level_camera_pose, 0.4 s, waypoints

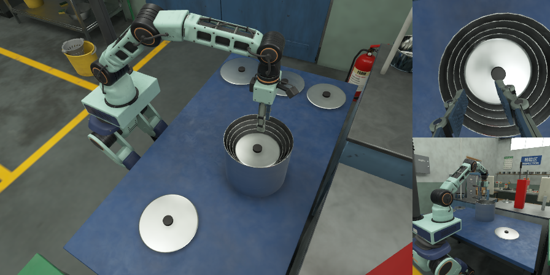R 135 705 644, 0 100 0, -41 0 -91, 48. Base. Camera 971, -7 77 64, 100 9 0
R534676411500600500459500409048 B500500500

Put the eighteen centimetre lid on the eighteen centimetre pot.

B500554501
